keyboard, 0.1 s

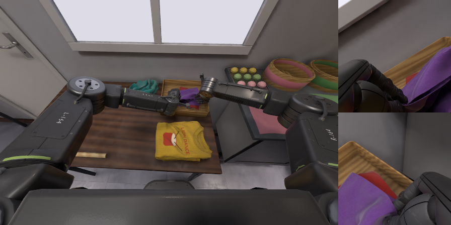R 169 499 478, -50 76 42, 87 43 24, 0, tips 12 31 105, 17 42 105, 3 41 107, -10 38 103, -23 40 91. L 55 500 470, 22 90 38, -1 40 -92, 0, tips 11 -35 105, 21 -41 105, 3 -41 107, -10 -38 102, -23 -40 92. Base. Head 0 54. Camera 1338, 0 81 59, 100 0 0

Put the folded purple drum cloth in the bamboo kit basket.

R> f1 s1 e1 L> f3 s2 k2
